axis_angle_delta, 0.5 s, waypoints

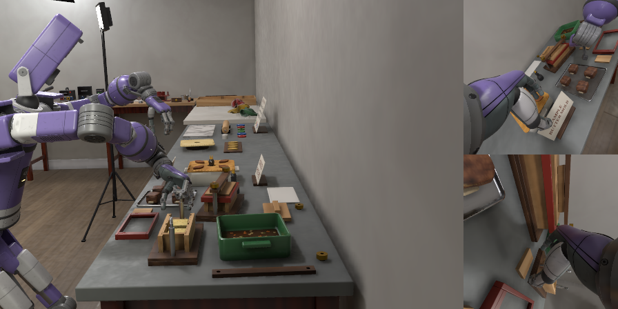R 575 -150 47, -8 -74 -67, 99 -11 0, 43, tips 15 7 125, 15 87 126, 6 43 74, -10 40 66. L 468 285 218, -1 -1 -100, -85 52 0, 54, tips 15 -12 125, 24 -81 125, 7 -81 125, -10 -40 66. Base. Camera 758 -1531 490, -1 98 -20, 100 0 -3

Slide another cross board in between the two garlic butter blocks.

right position: 0.0 0.1 -3.7; rotation: 0.03 -0.02 -1.00 0.5; gripper: 4.5; thumb: 0.0 -0.2 0.0; index: 0.0 0.2 0.0; middle: 0.0 0.0 0.0; ring: 0.0 0.0 0.1
left position: 0.0 0.0 0.0; gripper: 5.4; thumb: 0.0 0.1 0.0; middle: 0.0 0.0 0.0; ring: 0.0 0.0 0.0
